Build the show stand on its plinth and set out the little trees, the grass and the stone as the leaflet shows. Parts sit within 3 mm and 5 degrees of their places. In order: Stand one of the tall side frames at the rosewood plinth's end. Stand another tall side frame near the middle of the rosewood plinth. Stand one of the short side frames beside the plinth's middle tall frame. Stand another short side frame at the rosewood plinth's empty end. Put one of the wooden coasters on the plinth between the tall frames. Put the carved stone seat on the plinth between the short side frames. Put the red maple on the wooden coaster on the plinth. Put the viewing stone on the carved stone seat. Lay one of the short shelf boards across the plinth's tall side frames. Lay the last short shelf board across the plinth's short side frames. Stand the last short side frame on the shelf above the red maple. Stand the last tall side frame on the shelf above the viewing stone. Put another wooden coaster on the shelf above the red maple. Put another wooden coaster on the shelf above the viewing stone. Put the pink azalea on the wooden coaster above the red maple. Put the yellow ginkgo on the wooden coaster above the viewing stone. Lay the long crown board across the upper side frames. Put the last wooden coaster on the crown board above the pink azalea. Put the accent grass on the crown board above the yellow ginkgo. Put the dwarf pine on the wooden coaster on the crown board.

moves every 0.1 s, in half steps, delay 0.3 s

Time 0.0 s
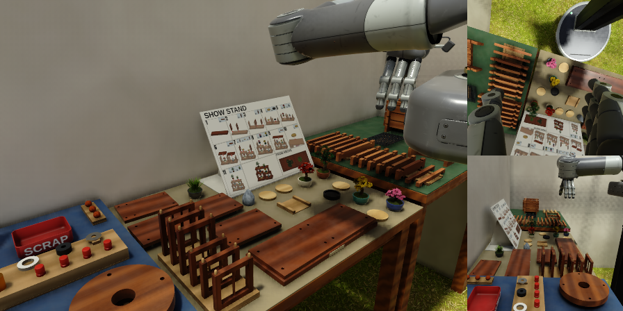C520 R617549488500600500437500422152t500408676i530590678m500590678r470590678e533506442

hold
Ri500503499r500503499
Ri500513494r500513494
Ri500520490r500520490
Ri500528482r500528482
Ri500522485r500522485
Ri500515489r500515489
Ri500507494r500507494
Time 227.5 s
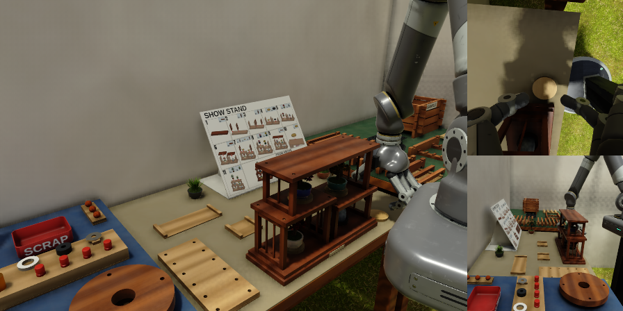C520 R601619466500600500562500421056t500459663i530625657m500538666r470625657e601462420

R500514500
R498528499
R498538499
R500538500
R500530500
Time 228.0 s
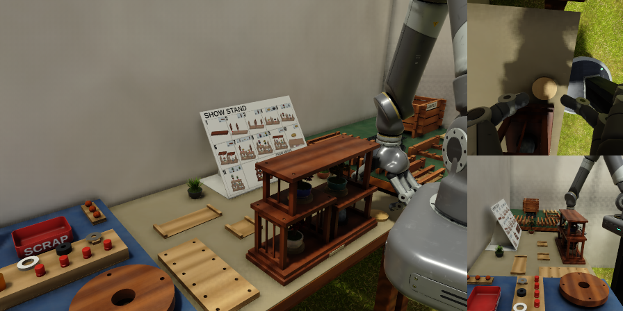C520 R601621465500600500562500421056t500459663i530625657m500538666r470625657e601464423

R500518500
R500508500
hold
hold
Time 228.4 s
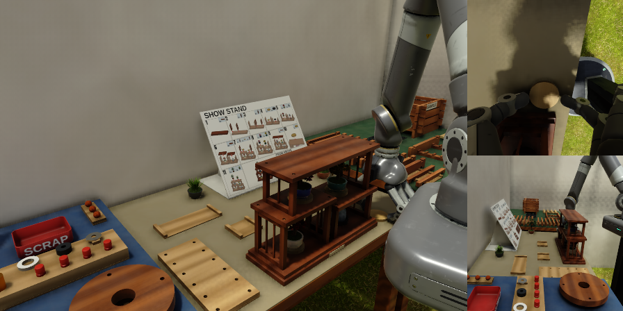C520 R601629466500600500562500421056t500459663i530625657m500538666r470625657e601468429

Rt500505495m500495494
R500504500
Rm500495495
Rt500501502i500499501m500497501r500499500
R501498498i500496503m500496502r500498502
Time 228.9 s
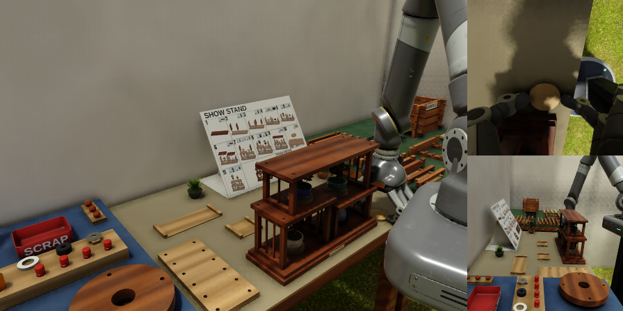C520 R601629466500600500562500421051t500462661i530625657m500536663r470625657e601468429

Rt500501502i500495504m500495500r500497503
R500498500t500502500i500495504r500494505
Rt500503499i500496503m500496498r500497503
R500498500t500503498m500497498
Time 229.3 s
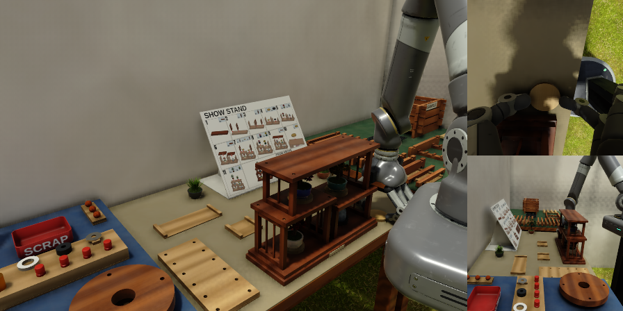C520 R601629466500600500562500421049t500462661i530622659m500534662r470624658e601468429

R500494500i500498502r500498501
R500482500r500499501
R501464498t500503499i500498501m500495498r500498501
R499440497500498500500t500504499i500497502r500497502
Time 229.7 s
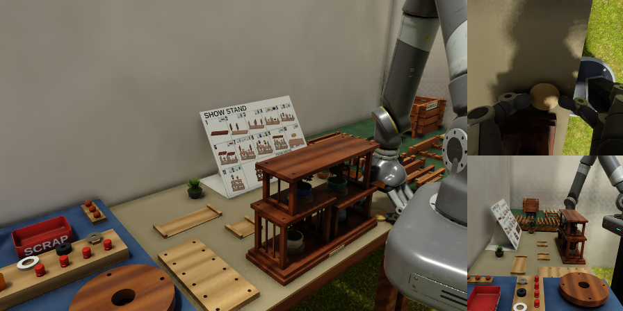C520 R601628466500600500562500421047t500463661i530618663m500533662r470620661e601468428

R496418499500494500500t500505498i500497502m500493497r500498502e504456425
R492396497500490500500i500498502r500496503e504452406
R493384496498488499500t500506498i500497502m500492497r500495503
R491378495497488501500i500497502m500491497r500498502
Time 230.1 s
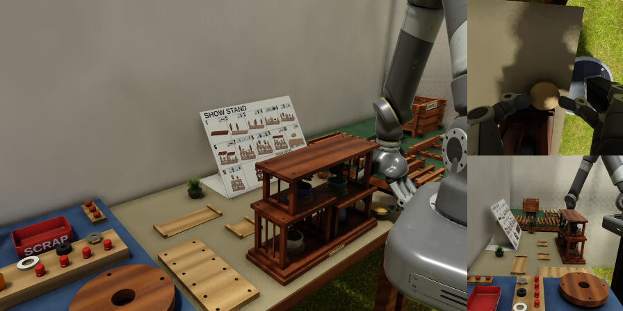C520 R600618465500600500563500422047t500463660i530615664m500534661r470617664e601460416

R489376496497486501500t500507497i500497502m500490496r500497502
R487378494498484499500i500497502m500489496r500496502
R486380491498480499500t500508497i500497502r500501499
R482384490497476501500t500509497i500497502m500488496r500506496
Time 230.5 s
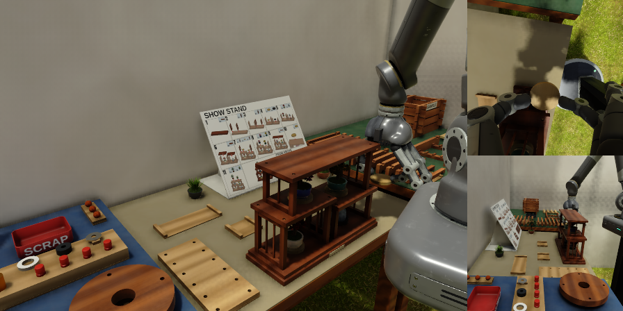C520 R599593464500600501569501428047t500463660i530612667m500534661r470614666e599452392

R479396489497470501500i500497502m500487495r500508495
R468434483497456501500
R459472478498444499500t500510496i500497502m500485494r500500499
R455492477498440499500t500511496i500496502
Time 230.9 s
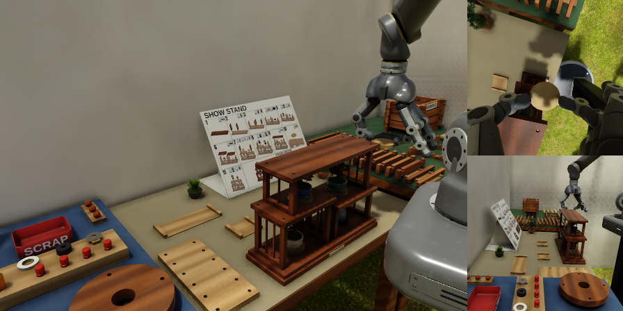C520 R595567462500600501580501440047t500463660i530609669m500534661r470612668e598449374

R456496475497440501500m500484494r500499500
R458496475499440502500t500512495i500496502m500483493
R458496475500440500500
R456496475500440500500t500513495i500497502m500481493r500504497
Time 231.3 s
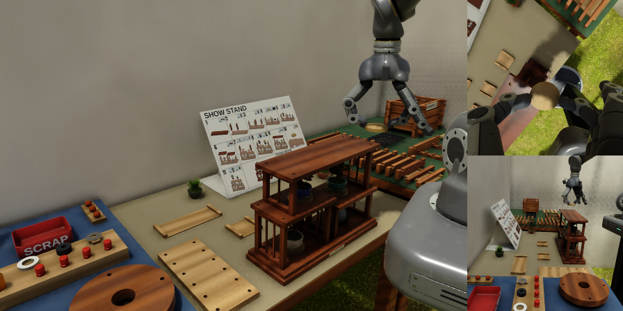C520 R587560457500600500598500478047t500463660i530605671m500534661r470609669e597449368

R456496473497440501500
R456496473497440501500t500514494i500497502m500480492r500504497
R456494475500440500500
R456494475500440500500t500515494i500497501m500478491r500504498
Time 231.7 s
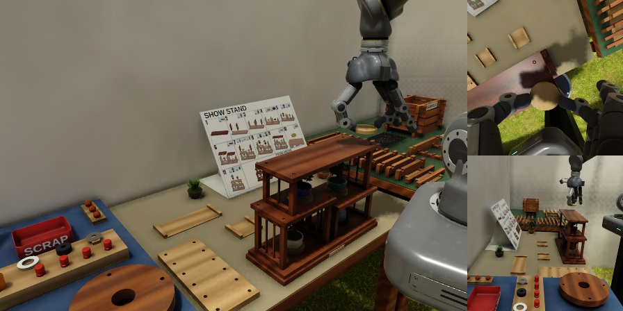C520 R577559452500600501597500524047t500463660i530602673m500534661r470606671e598450363

R458492475499440502500e500502487
R458492475499440502500t500516493i500497501m500477490r500503498e500502487
R458492475499442502500i500497501r500499500
R456492473500440500500
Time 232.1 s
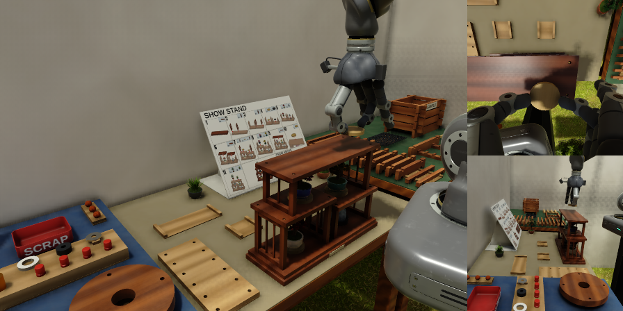C520 R567558446501600500575499566047t500463660i530598675m500534661r470607671e599450360

R458492475500440500500r500497502
R458492475498440499500r500495503
R458492475497440501500
R456494475499442502500r500498501
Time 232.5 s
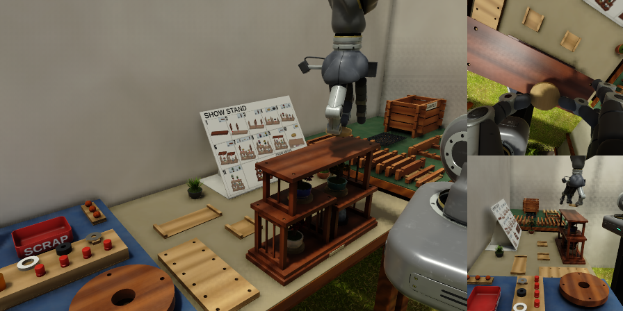C520 R558556440500600501538499593047t500463660i530595676m500534661r470606671e600450358

R456494473500442500500r500498501
R458492473500440500500
R458492475499440502500
R460494476497444501500
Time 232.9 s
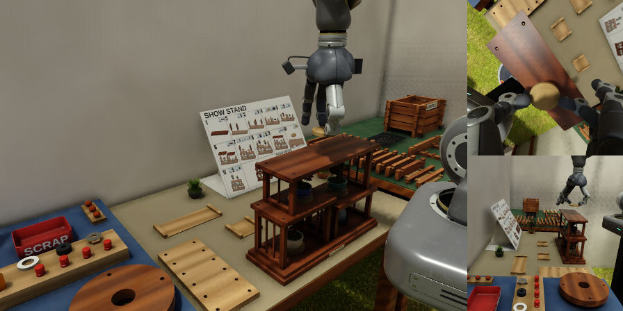C520 R548555434500600501492499600047t500463660i530595676m500534661r470603673e601450359

R463498479498450499500
R473516485500464500500r500498501
R486532491499480502500
R495524496499492502500
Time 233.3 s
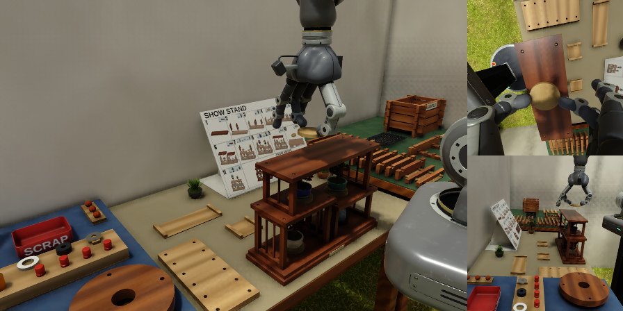C520 R539553429500600500450500586047t500463660i530595676m500534661r470602674e601450361

R498508499
hold
hold
R501508503
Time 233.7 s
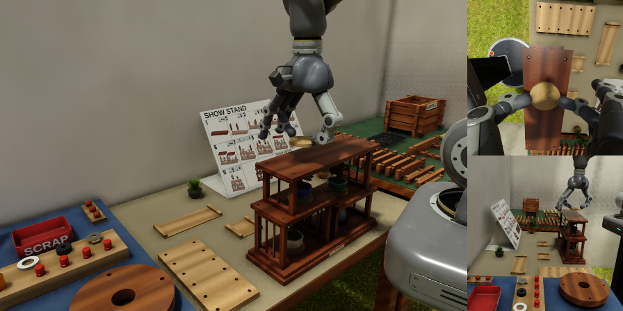C520 R536558427500600500438500578047t500463660i530595676m500534661r470600674e600450363

R502514501
R500514500
R500508500
hold
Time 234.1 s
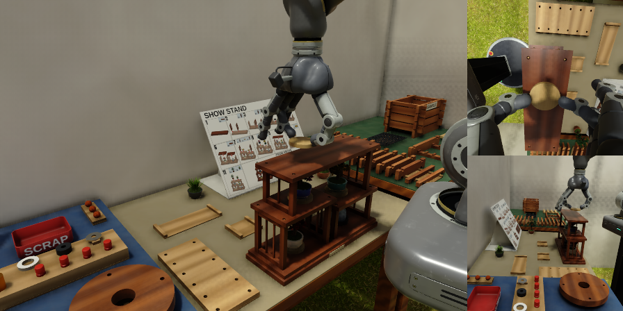C520 R536559427500600500438500579047t500463660i530595676m500534661r470600674e600450364

R500500500
hold
hold
R501512503
R501524503
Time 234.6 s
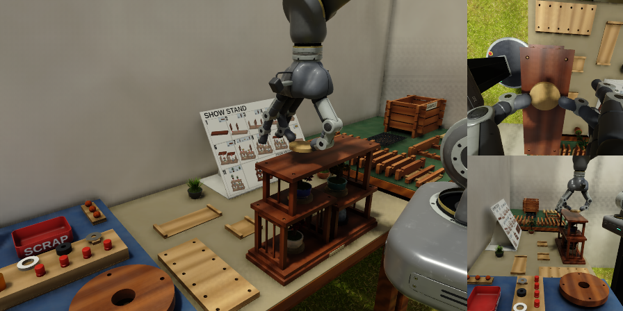C520 R536561427500600500438500579047t500463660i530595676m500534661r470600674e600450364

R501524503
R500518500
R500516500
R500514500t500516492m500478491r500499500
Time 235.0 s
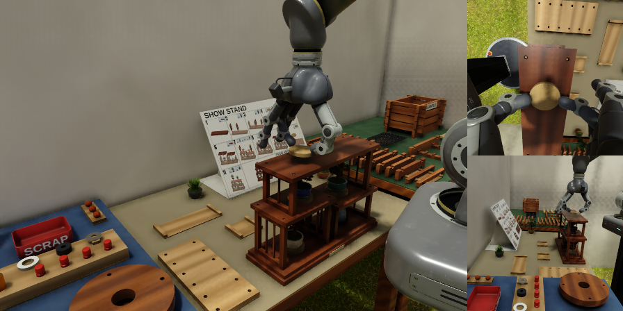C520 R536565428500600500438500579047t500463660i530595676m500534661r470600675e599449366

R500510500
R500508500
Rm500477491r500497501
hold
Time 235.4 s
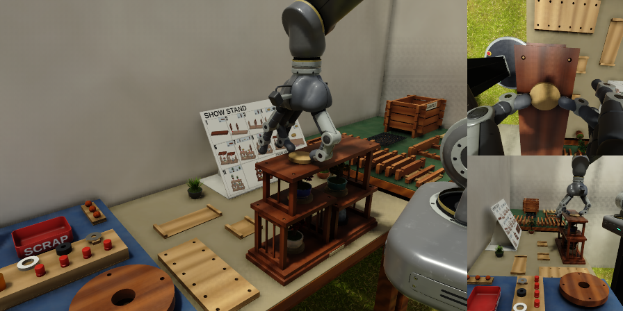C520 R536568427500600500438500579047t500463660i530595676m500534661r470599675e598449368

Rt500516492r500496501
hold
Rt500512495m500482494r500499500
R500500500t500504498m500493498r500501500
R500498500t500499501m500501501r500502500
R500496500t500498504m500502504
R500492500t500497505m500504506
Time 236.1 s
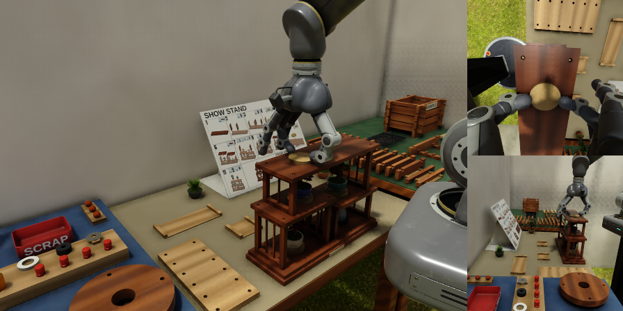C520 R536568427500600500438500579047t500464660i530595676m500534661r470594676e598449367

R500488500t500494509i500508496m500506509r500508496
R500484500i500519490m500505507r500516491
R502474501t500495505i500520488m500504504r500517490
R502468501t500498501i500518488r500516489
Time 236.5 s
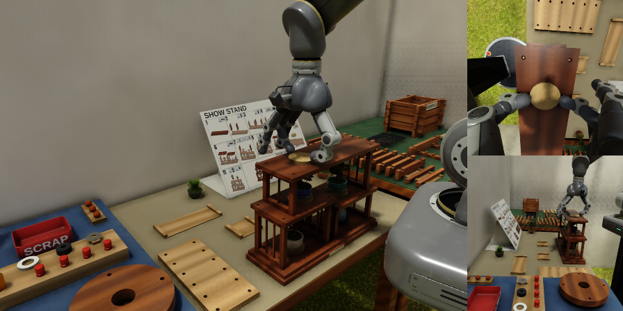C520 R536567427500600500438500579053t500461664i530595676m500537666r470596676e598449367

R500478500t500498500i500513490r500513490
Rt500501499i500509493r500510491
Ri500505496r500507494
Rt500501499
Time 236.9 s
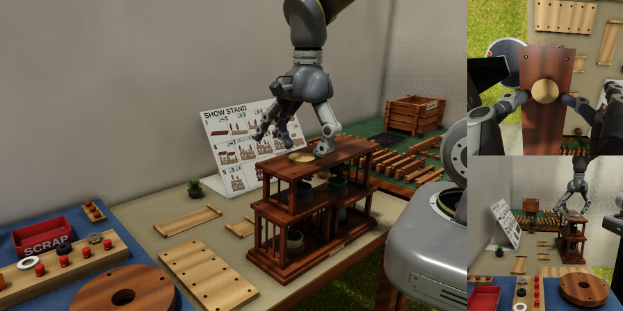C520 R536561427499600500438499579063t500455671i530617663m500542672r470615665e600450364

Rt500499500i500501499
Rt500492504i500496504m500507504r500496504
Rt500477509i500485511m500521508r500485512
Rt500466509i500474517m500532508r500474518
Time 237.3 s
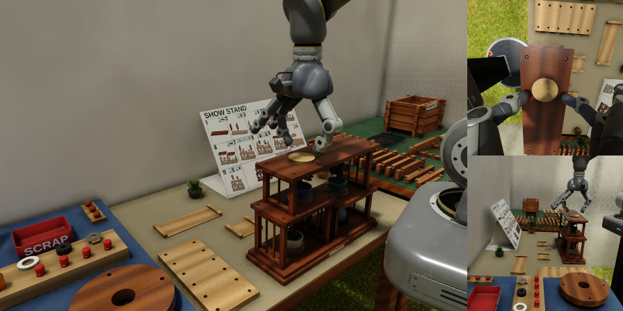C520 R536561427500600500438500579063t500456670i530624658m500542672r470624657e600449364

Rt500460502i500472516m500539502r500476515
Ri500480510m500527499r500480510
Rt500482497i500489505m500515498r500488505
Rt500493498m500506499
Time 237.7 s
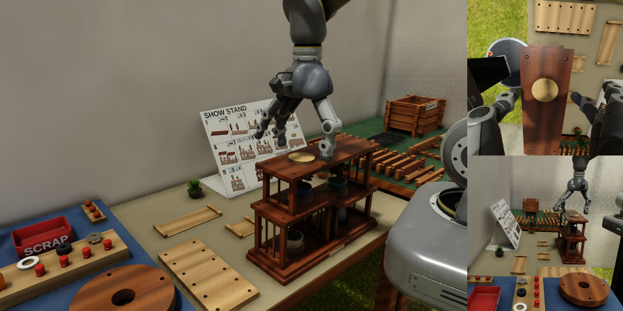C520 R536561428500600500438500579126t500424679i530601673m500574680r470603673e600449364

Rt500497499
R499498502t500503500i500495501m500496500r500494501
R494486506t500511499i500487500m500488500r500487500
R484476516t500511500r500488500
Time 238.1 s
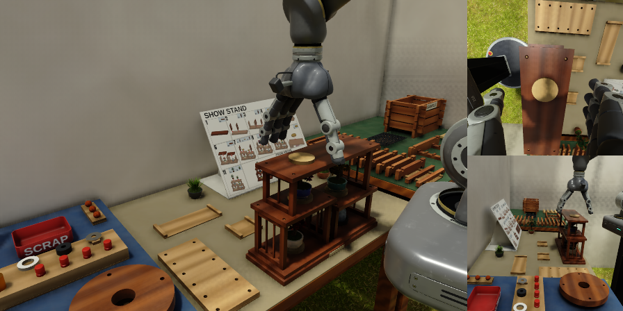C520 R536561428500600500438500579152t500409676i530591678m500590678r470591678e600449364

R466478537500498500500t500510499i500490499m500490499r500489499
R447484558t500508500i500489500m500490500r500489500
R430492576500496500500t500507500i500488500m500489500r500488500
R421496585500496500500t500506500i500488500m500488500r500488500
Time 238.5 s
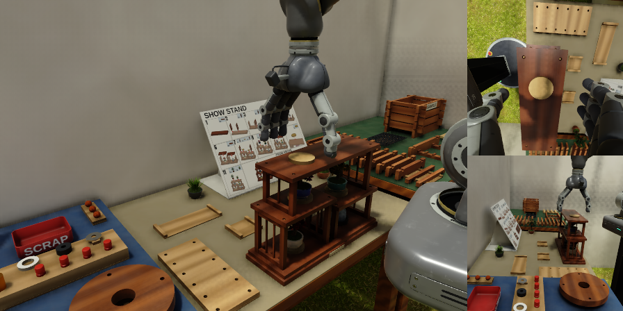C520 R532557432500600500438499578135t500419676i530577678m500577678r470577678e597449368

R418502588500496500500t500507499i500488500m500489500r500488500
R417510590t500507499i500489500m500489500r500489500
R417516590502496501500t500508499i500495500m500495500r500495500
R417516590t500509500i500495500m500495500r500496500e441544594
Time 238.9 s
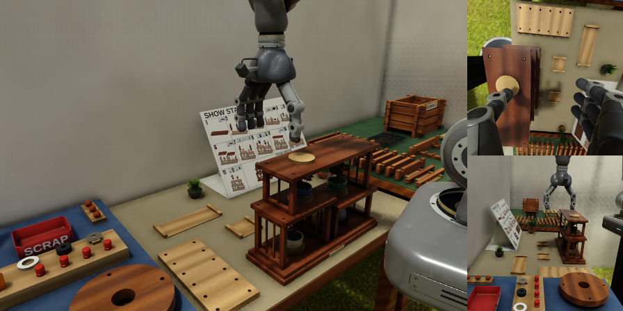C520 R516556450501600499436501577113t500427676i530563678m500564678r470563678e584452389

R417516590503496503500t500510500m500497500
R419516591t500501500i500498500m500498500
R416516588501496503500t500509501i500493500m500493500r500493500
R418518587t500504500i500499500m500499500r500499500
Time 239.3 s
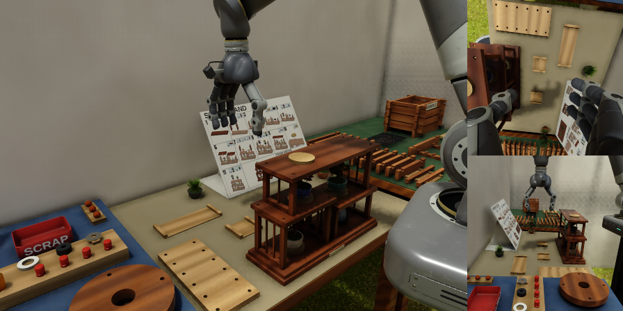C520 R498559470501600499434501575097t500436676i530556678m500557678r470557678e570462410

R427518581502496501500t500505500i500498500m500498500r500498500
R436514571i500503500m500502500r500502500
R442528559503498503500
R455568546503498503500
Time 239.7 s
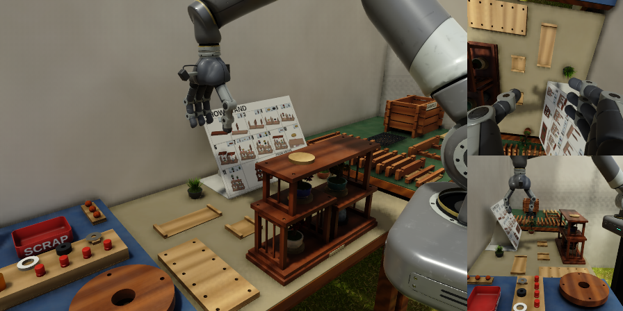C520 R480563488501600499432502573089t500442676i530553678m500554678r470553678e554479426

R467600535r500501500
R474616527502498501500
R480616523
R483608520
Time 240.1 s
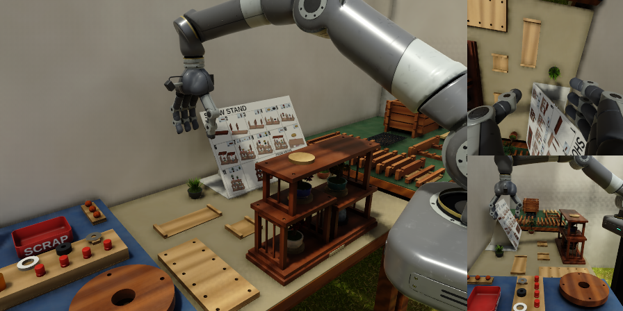C520 R470576499501600499431501573089t500442676i530555678m500555678r470554678e543497434

R485592514
R491572508501498503500
R496550505
R499528502
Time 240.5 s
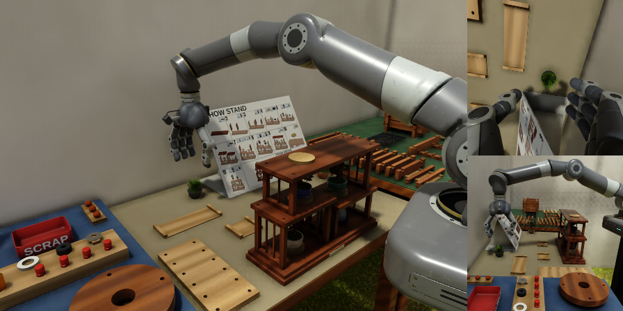C520 R466600503501600499431501572089t500442676i530555678m500555678r470555678e538512439

R498516499
R500508500
R500504500
R500502500
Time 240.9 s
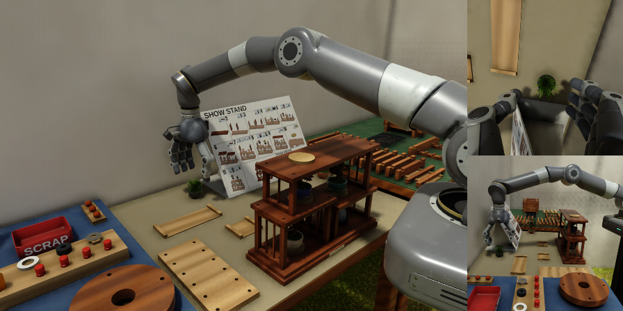C520 R466608504500600500430500572089t500442676i530555678m500555678r470555678e537515440

hold
hold
hold
R497512501t500506500i500493500m500493500r500493500
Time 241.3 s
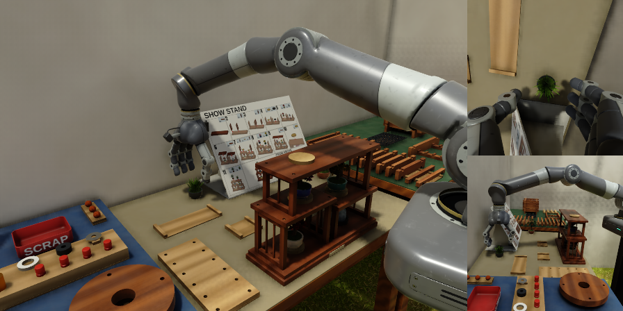C520 R466609504500600500430500572089t500442676i530555678m500555678r470555678e537515440

R496528501t500512500i500488500m500488500r500488500
R496546501i500488500m500488500r500488500
R497556501t500510500i500495500m500495500r500495500
R500554500t500505500i500495500m500496500r500496500
R500544500502500501500t500501500i500499500m500499500r500499500
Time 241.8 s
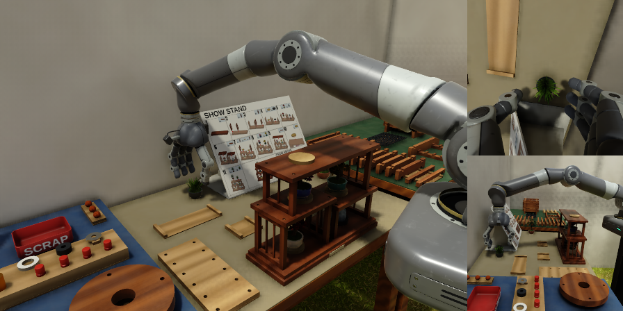C520 R465613504500600500430500572075t500449676i530547678m500547678r470547678e536519441

R500528500t500506499i500495500m500495500r500495500
R500516500t500503500i500499500m500499500r500499500
R500508500t500508498i500496499m500496499r500496499
Rt500499500i500501500m500500499r500501500
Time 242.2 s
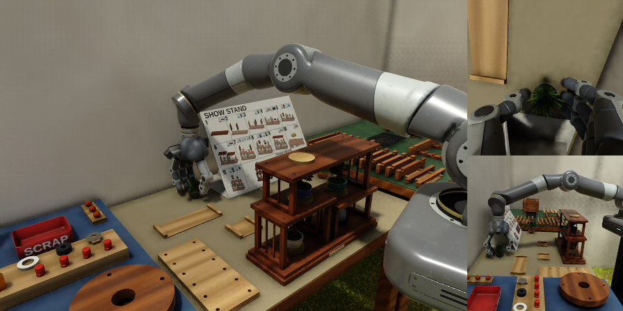C520 R465624504500600500430500572065t500455676i530542678m500543678r470543678e535524442

Ri500501500r500501500
Rt500497501m500501501
Rt500504500i500496500m500496500r500496500
Rt500507500i500494500m500494500r500494500
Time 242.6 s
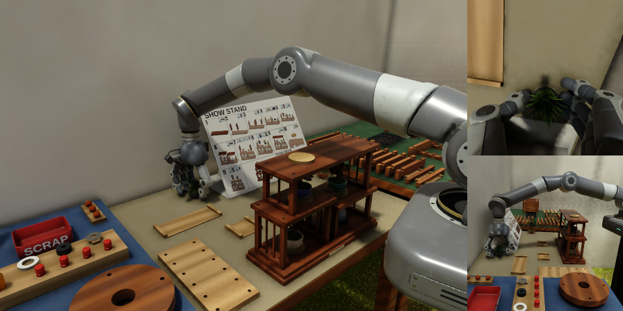C520 R465625504500600500430500572059t500458676i530541678m500540677r470541678e535524442

Rt500507499i500497500m500497500r500497500
Rt500502500i500498500m500498500r500498500
Rt500504500i500495500m500496500r500495500
Rt500504500
Ri500495500m500495500r500495500
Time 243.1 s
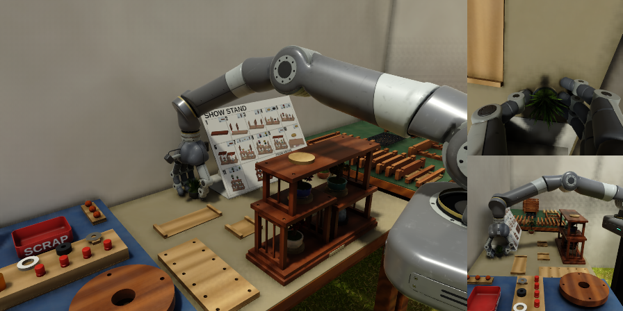C520 R465625504500600500430500572050t500463675i530537678m500536678r470537678e535524442

Rt500502500i500499500m500499500r500499500
Rt500510498i500496499m500495499r500496499
Rt500518495i500492498m500491498r500492498
Rm500490498
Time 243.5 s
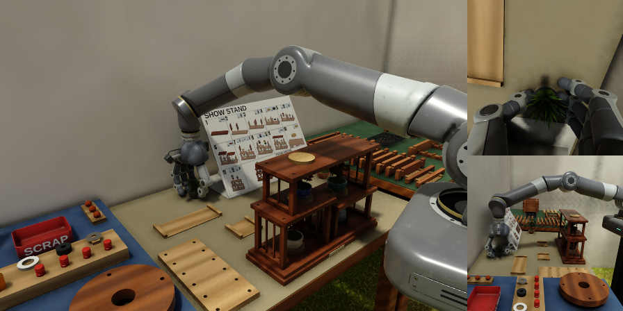C520 R465625504500600500430500572045t500465676i530532678m500534678r470532678e535524442

R500498500i500493499m500486497r500493499
R500494500t500509498i500497500m500487498r500497500
R500482500t500505500i500500501m500488498r500500501
R500468500t500502500i500503501m500489498r500503501e508486503
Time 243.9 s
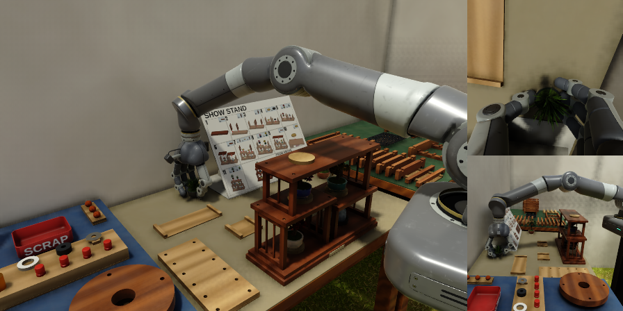C520 R465625504500600500430500572042t500472674i530524676m500537679r470524676e535524442

R502446501t500501500i500504501m500490498r500504501
R505426497t500501500i500504501m500492499r500504501
R511402493t500501500
R516388491t500501500i500503500r500503500
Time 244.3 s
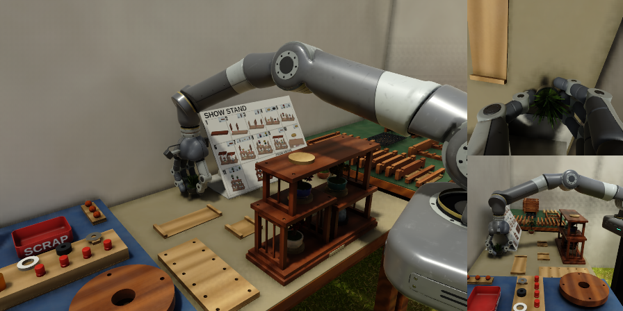C520 R465618504500600500430500572043t500470675i530525677m500536679r470526677e537520442

R517378493498502499500t500501500i500502500m500494499r500502500
R515376492t500501500m500495499
R516376491
R522380486m500495499
